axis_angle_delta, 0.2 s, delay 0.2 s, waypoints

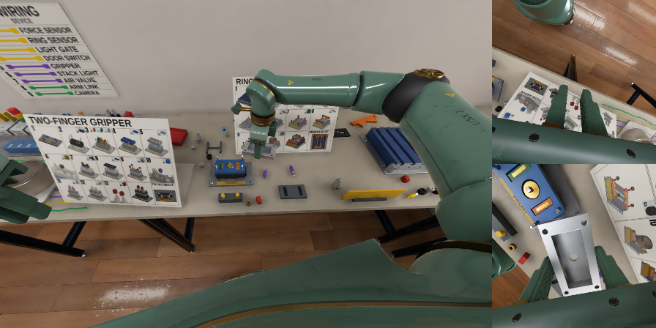R 489 -160 132, 0 -1 -100, 87 -49 1, 56. L 306 294 294, 0 0 -100, 1 100 0, 19. Base. Camera 127 -19 551, 59 -15 -80, -25 -97 0

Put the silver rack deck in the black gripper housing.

right position: 0.7 8.6 -0.5; rotation: 0.04 0.00 1.00 14.6; gripper: 4.6
left position: 0.0 0.0 0.0; rotation: -0.25 0.71 0.65 0.9
base: 0.0 0.0 0.0
